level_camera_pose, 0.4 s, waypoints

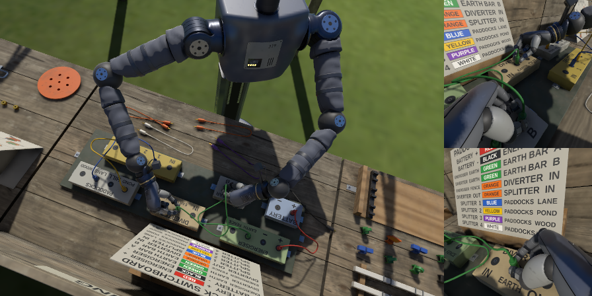R -83 1003 222, 76 64 -15, -17 -3 -98, 0, tips 16 37 124, 16 60 126, 7 46 63, -10 43 56, -22 42 51. L 105 1007 305, -40 76 51, 76 -3 65, 2, tips 16 -34 124, 17 -57 126, 7 -45 63, -10 -43 56, -22 -41 51. Base. Camera 1081, 8 90 43, 100 -9 0
R479751306576564485483497402000t500500500i500500500m500500500r500500500l500500500 L526752326460576551576497565002t500500500i500500500m500500500r500500500l500500500 B500500500

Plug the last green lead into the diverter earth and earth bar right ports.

R479755306576564488484501401000t503536480i507461478r500499500l501499500 L527756327462576553576493565000t503464482i508538477m500501500r500500499l501501501
